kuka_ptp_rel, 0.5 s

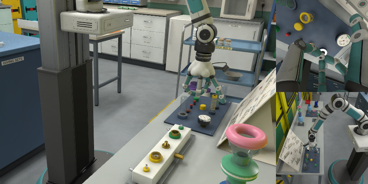R joints 3 49 104 -3 27 117, 568 -30 99, 0 -2 -100, -46 -89 2, 15, tips 0 -17 132, 96 -31 141, 8 11 132, -10 13 133, -96 -31 141. Torso joints 814. Base. Camera 720 -1065 515, -35 86 -38, 92 39 4

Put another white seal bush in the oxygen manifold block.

PTP_REL {A1 13.08, A2 -0.42, A3 -1.72, A4 2.26, A5 2.35, A6 -15.13}
GRIP(0.5)
